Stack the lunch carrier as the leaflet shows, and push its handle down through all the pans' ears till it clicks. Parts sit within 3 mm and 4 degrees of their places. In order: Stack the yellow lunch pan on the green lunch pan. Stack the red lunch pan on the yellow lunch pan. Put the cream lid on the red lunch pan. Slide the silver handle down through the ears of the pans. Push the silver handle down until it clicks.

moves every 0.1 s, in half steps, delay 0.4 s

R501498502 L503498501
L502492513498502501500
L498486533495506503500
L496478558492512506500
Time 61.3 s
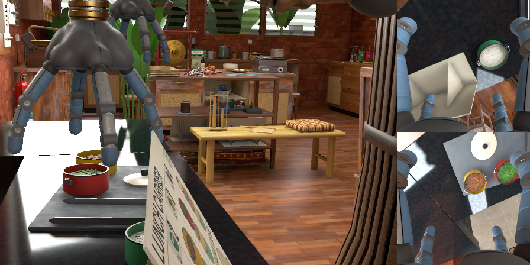C510 R453514608499600495412496453195t500390679i609500679m500609679r391500679e522455690 L458539437499600500457499590196t500610679i610500679m500390679r390500679e563477424

L499468580488518508500e484500508
L508464596485522510500e486500507
L521466602483524511500e491504508
L537470601482526512500e500508507
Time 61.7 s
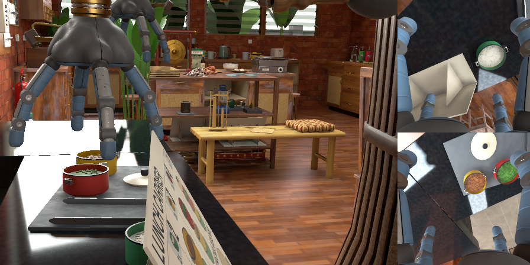C510 R452514608499600495412497453195t500390679i609500679m500609679r391500679e521455690 L457537443497600497461501592196t500610679i610500679m500390679r390500679e562478425

L550474594482526512500e506510505
L563480585482528512500e514508503
L573484579482528512500e518506498
L580488571482528512500e519502492
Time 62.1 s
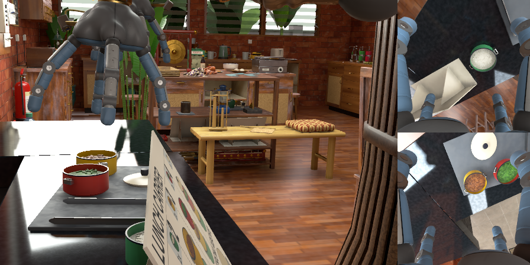C510 R452514608499600495412497453195t500390679i609500679m500609679r391500679e521455690 L461530464486598486478511597196t500610679i610500679m500390679r390500679e562479426

L584492566482528512500e516498492
R503498501 L587494564482528512500e510494490
L591496562482526510500e502490492
L591496562482526510500e488492496
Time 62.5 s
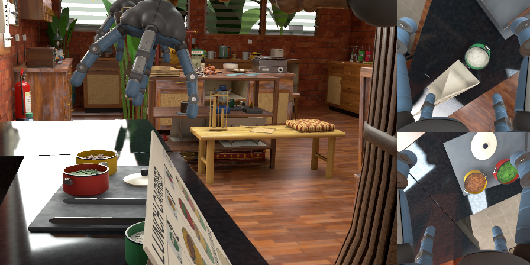C510 R453514608499600495412497453195t500390679i609500679m500609679r391500679e521455690 L475526482472593476497524597196t500610679i610500679m500390679r390500679e567481425

L587494564482524510500e473496506
L579494560484520508500e465502516
L564492555488518508500e464506525
L545494542492512503500e465508524
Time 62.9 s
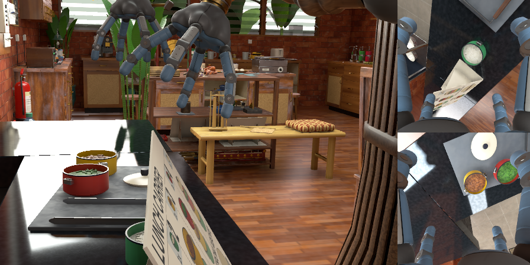C510 R453514608499600495412496453195t500390679i609500679m500609679r391500679e521455690 L494524495458586471514537592196t500610679i610500679m500390679r390500679e568479423

L526496524496506501500e469502519
L516500516497504499500e440470505
L512500514e389424501
L506496508498502501500e396422503
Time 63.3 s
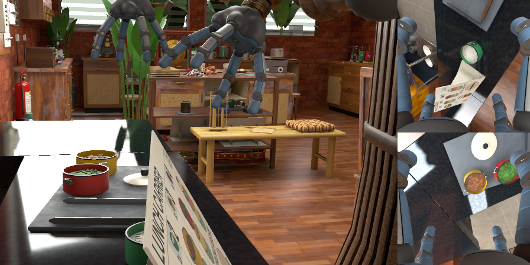C510 R453514608499600495412497453195t500390679i609500679m500609679r391500679e521455690 L507523507448580470523547585196t500610679i610500679m500390679r390500679e561479426

Le449460503
hold
hold
hold
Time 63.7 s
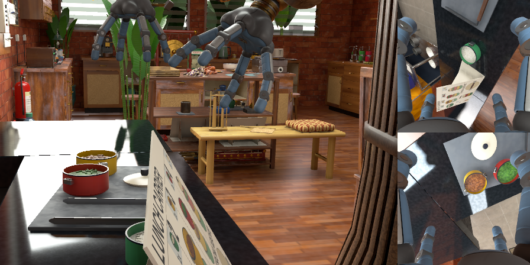C510 R452514608499600495412497453195t500390679i609500679m500609679r391500679e521455690 L509522510447579470525549584196t500610679i610500679m500390679r390500679e543468428

hold
Rt500501499m500498499r502500499
Rt500506501m500496500r520500506
Rt500507502m500495501
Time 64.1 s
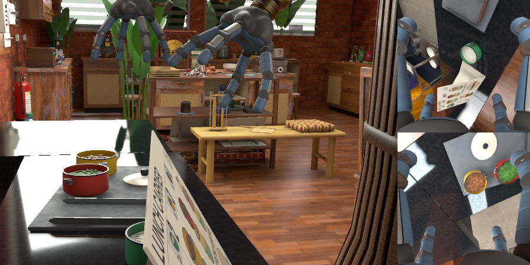C510 R453514608499600495412496453195t500390679i609500679m500609679r391500679e521455690 L510522510447579470525549584196t500610679i610500679m500390679r390500679e542467428

Rt500509502m500493501r520500505
Rt500507501m500493501r521500503
Rt500506500r521500502
Rt500506500m500494500r521500501
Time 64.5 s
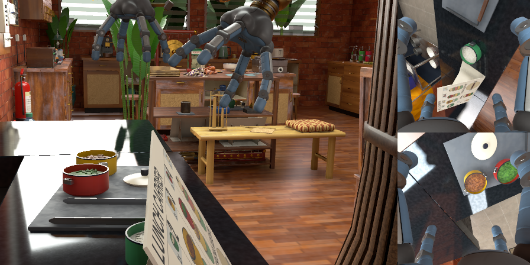C510 R452514608499600495412497453191t500395680i609500679m500606679r404500683e521455690 L509522510447579470525549584196t500610679i610500679m500390679r390500679e542467428

Rt500507500m500494500r520500500
Rt500508500m500494500r520500499
Rt500509500m500494500r520500498
Rt500509499m500494499r520500497
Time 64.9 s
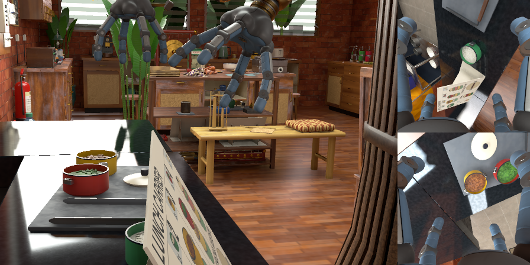C510 R453514608499600495412496453175t500404681i609500679m500599680r428500686e521455690 L509522510447579470525549584196t500610679i610500679m500390679r390500679e542467428

Rt500509499m500495499r520500496
Rt500508498m500497499r519500494
Rt500505499r519500494
R504498499r518500493
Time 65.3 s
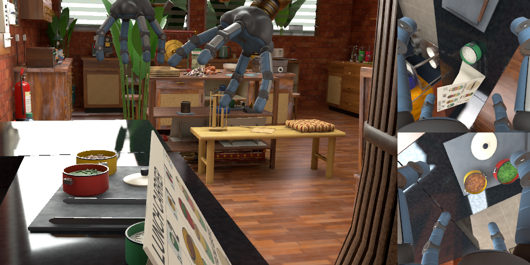C510 R453514608499600495412496453156t500415681i609500679m500591680r451500684e521455690 L509522510447579470525549584196t500610679i610500679m500390679r390500679e542467428

Rr518500492
Rr517500491
Rr517500490
R503498501r516500489
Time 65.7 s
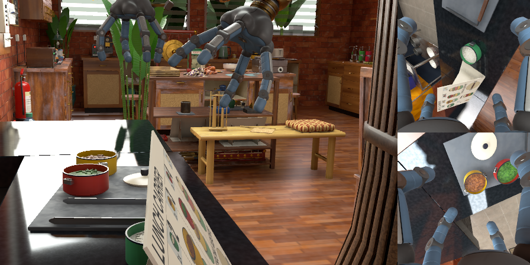C510 R453514608499600495412496453145t500422679i609500679m500587679r474500678e521455690 L509522510447579470525549584196t500610679i610500679m500390679r390500679e542467428

Rr515500488
R499508498r514500488 L499498491
R492526496498502501500r513500487 L490498475
R484544491493510500500r513500486 L479498451e522456451
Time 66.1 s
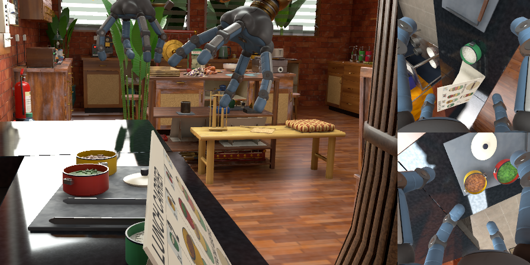C510 R453514608499600495412496453145t500423679i609500679m500587679r494500666e522455690 L509522510447579470525549584196t500610679i610500679m500390679r390500679e542467428

R479558487487520499500r512500486 L472498427e536436432
R478564489483528500500r511500485 L472496410e552422421
R479564490480530499500r510500485 L477494402e564414420
R480560492478532500500r509500485 L486490398e575412425
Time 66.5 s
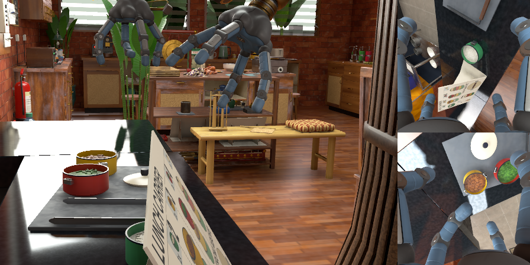C510 R451520607499600493410496456145t500423679i609500679m500587679r510500651e522458689 L507522504447579470525549584196t500610679i610500679m500390679r390500679e545462422

R481560494479532502500r507500486 L495490397e582412432
R481558494481532501500r504500488 L501488398e586410439
R481556494480532499500r502500491 L505488397e590414451
R481558494478532500500r500500493 L512488397e593412459
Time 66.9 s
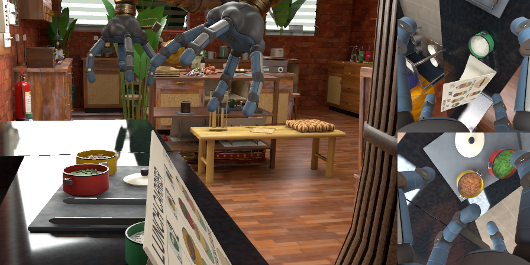C510 R445534604497598479403493477145t500423679i609500679m500587679r523500634e528469685 L501521483447579470525549584196t500610679i610500679m500390679r390500679e558444405

R479558495479532502500r500500493 L518486398e591410467
R481558494479532502500r499500494 L523486399e591412477
R480558492478532500500r499500494 L526486400e590418487
R478560493478532500500 L527486402e588422494
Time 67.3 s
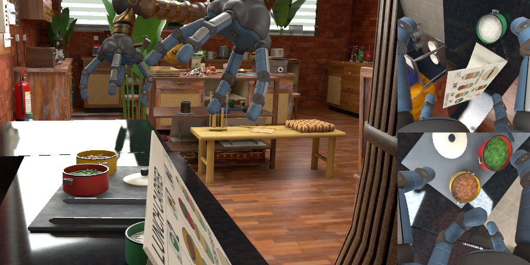C510 R440546602492594466400492502145t500423679i609500679m500587679r527500621e535480681 L502519461447579470525549584196t500610679i610500679m500390679r390500679e579425394

R480564492481532501500 L528486403e582424500
R480564492481530501500 L530486402e572424506
R480560492484524501500 L531488404e567430510
R482548495489516502500 L530488402e561438514
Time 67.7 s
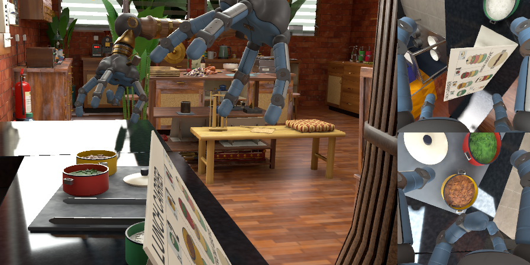C510 R435559600484588455404496527145t500423679i609500679m500587679r526500613e542489674 L507516438447579470525549584196t500610679i610500679m500390679r390500679e599406390

R487536495497508502500 L527488402e552442516
R492524498 L526490403e542448515
L523490402e532458515
R499500503 L518492410e520466511
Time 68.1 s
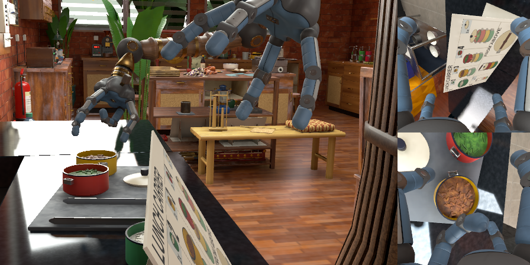C510 R430572597476582449410500543145t500423679i609500679m500587679r526500613e545495667 L513514417447579470525548584196t500610679i610500679m500390679r390500679e616391392

L515494422
L510496440
L505496458
L503496476
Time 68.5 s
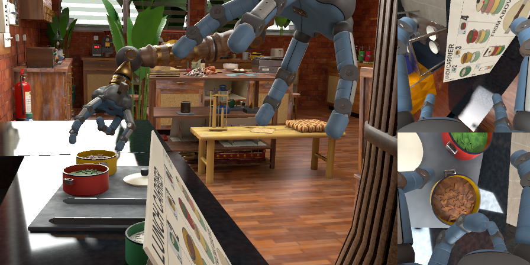C510 R429576597474582449410500544145t500423679i609500679m500587679r526500613e543495666 L518513395447579470525548584196t500610679i610500679m500390679r390500679e624381396

hold
hold
hold
R503498501
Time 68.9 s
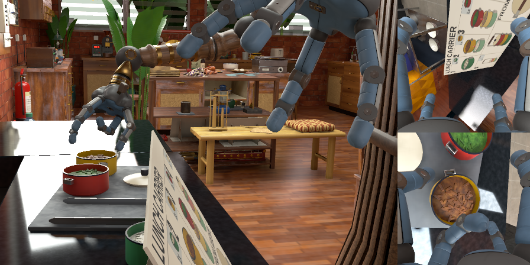C510 R429576597474582449410500545145t500423679i609500679m500587679r526500613e543495666 L519512385447579470525548584196t500610679i610500679m500390679r390500679e625379396

hold
L503496505
hold
hold
hold
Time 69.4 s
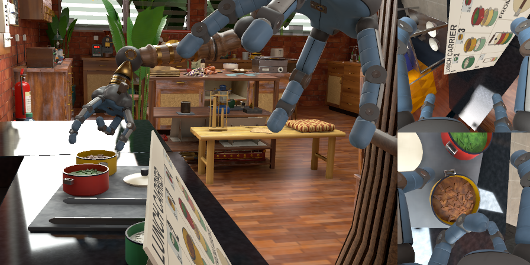C510 R429576597474582449410500545145t500423679i609500679m500587679r526500613e543495666 L519512385447579470525548584196t500610679i610500679m500390679r390500679e625379396

R502512503
R501526502
R503536501
R501538502498500501500
R502532503
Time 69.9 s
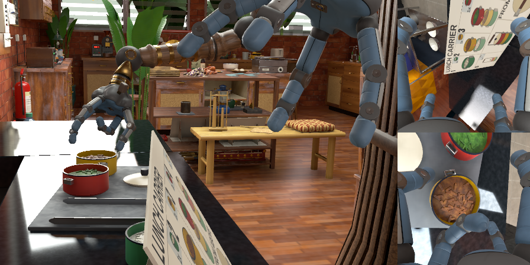C510 R429576597474582449410500544145t500423679i609500679m500587679r526500613e543495665 L519512385447579470525549584196t500610679i610500679m500390679r390500679e626379397

R502522503
R502510503500502500500
R501502502
hold
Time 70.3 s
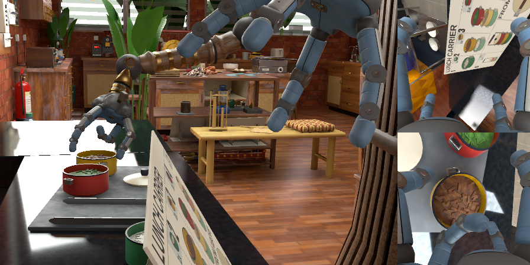C510 R429584597475582448410500544145t500423679i609500679m500587679r526500613e542496662 L519512385447579470525548584196t500610679i610500679m500390679r390500679e626379397

hold
hold
hold
R502498503
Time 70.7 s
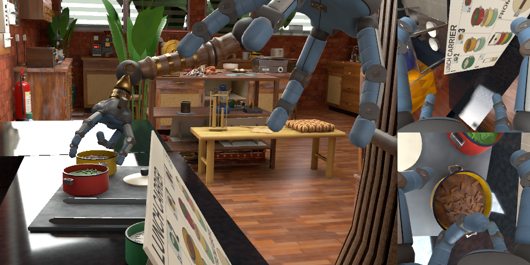C510 R429586597474582449411500545145t500423679i609500679m500587679r526500613e542496661 L519512385447579470525548584196t500610679i610500679m500390679r390500679e626379397

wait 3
Rt500523500m500480501
hold
Rm500481500
Rt500513498m500484500
Rt500513497m500483499
Rt500516497m500483499
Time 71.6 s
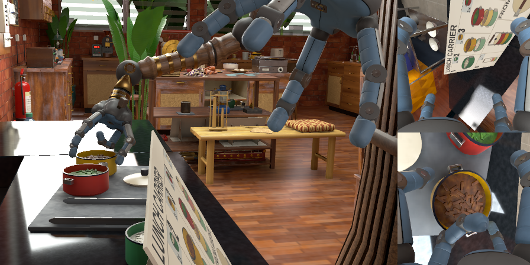C510 R429586597474582449411500545126t500433680i609500679m500579680r526500613e542496661 L519512385447579470525548584196t500610679i610500679m500390679r390500679e626379397

Rt500518496
Rt500520495
Rt500521494
Rt500521493
hold
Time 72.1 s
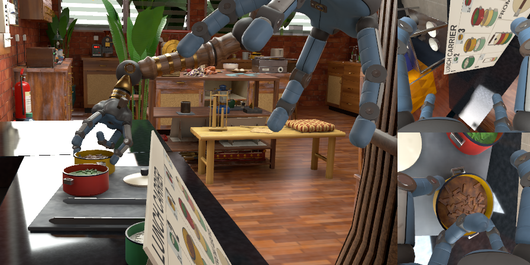C510 R429586597474582449411500545108t500444679i609500679m500571680r526500613e542496661 L519512385447579470525548584196t500610679i610500679m500390679r390500679e626379397

hold
R501492502
R503482501
R505464497e500494514
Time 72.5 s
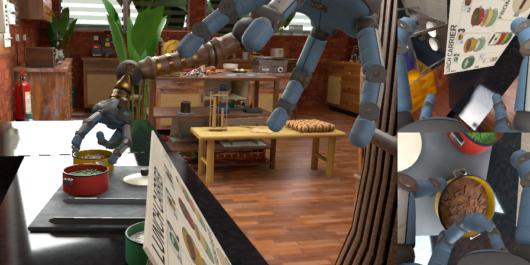C510 R429586597474582449411500545108t500448678i609500679m501575680r526500613e542496661 L519512385447579470525548584196t500610679i610500679m500390679r390500679e626379397

R508446487e504494519
R516430470
R526424449500502500500
R531432428500504500500
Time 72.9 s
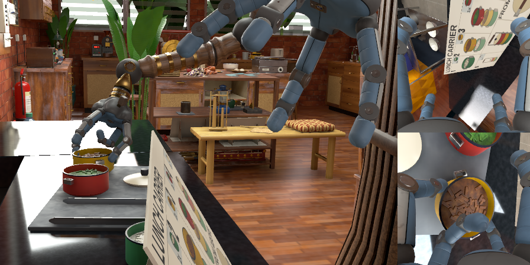C510 R429583596474582449411500545108t500449678i609500679m499576681r526500613e543496663 L519512385447579470525548584196t500610679i610500679m500390679r390500679e626379397

R535444416500504500500e510514483
R541458407498506501500e509516477
R541466407498506501500e509516470
R542472406498506501500e506518462
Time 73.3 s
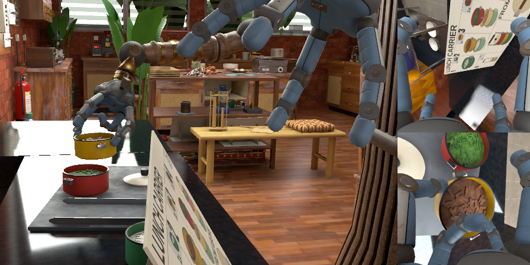C510 R433568586473582450412500547108t500449678i609500679m499576681r526500613e547498664 L519512385447579470525549584196t500610679i610500679m500390679r390500679e626379397

R541478404499506503500e505518458
R544484402501506502500e502516453
R544486402501508502500e499514450
R543490400498508501500e497514449
